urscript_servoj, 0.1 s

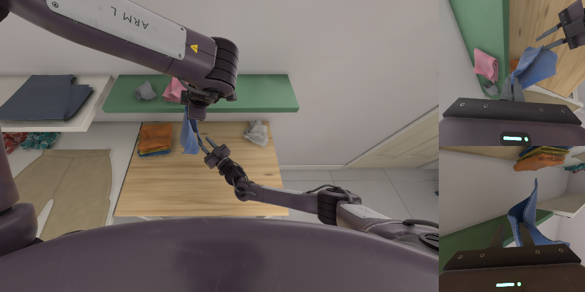R joints 28 21 -88 73 44 9 45, 528 69 223, 77 64 4, -64 77 0, 31. L joints 129 5 -125 107 -74 1 -84, 525 93 441, 50 32 -81, -86 4 -51, 3. Torso joints 940. Base. Head 0 58. Camera 125 0 837, 53 0 -85, 0 -100 0
servoj([0.4851, 0.3727, -1.5407, 1.2746, 0.7605, 0.1505, 0.7903]) # right
rq_move(183) # right
servoj([2.2524, 0.0938, -2.1796, 1.8652, -1.2846, 0.0088, -1.4642]) # left
rq_move(248) # left
set_torso([0.940])
set_base([0.000, 0.000, 0.0000])
set_head([-0.0014, 1.0130])

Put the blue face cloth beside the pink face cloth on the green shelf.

servoj([0.5018, 0.3391, -1.5244, 1.2313, 0.7344, 0.1520, 0.8013]) # right
servoj([2.2536, 0.0938, -2.1788, 1.8674, -1.2854, 0.0082, -1.4640]) # left
rq_move(254) # left
set_base([0.000, 0.000, 0.0003])
